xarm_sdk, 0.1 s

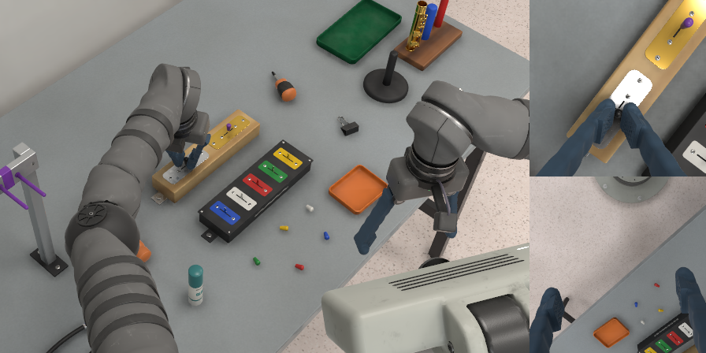R 400 -115 279, 0 0 -100, -12 99 0, 124. L 757 185 61, 24 -9 -97, -35 -94 0, 8. Camera -251 255 1252, 62 -14 -77, -14 -99 7
right.set_servo_cartesian([399.6, -114.7, 279.3, 179.9, 0.0, -173.1])
right.set_gripper_position(850)
left.set_servo_cartesian([757.3, 185.2, 60.6, 179.9, -14.9, -20.2])
left.set_gripper_position(53)

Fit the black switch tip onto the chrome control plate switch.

right.set_servo_cartesian([399.5, -114.8, 279.3, 179.9, 0.0, -173.2])
left.set_servo_cartesian([757.3, 185.2, 63.6, 180.0, -15.0, -20.2])
left.set_gripper_position(219)
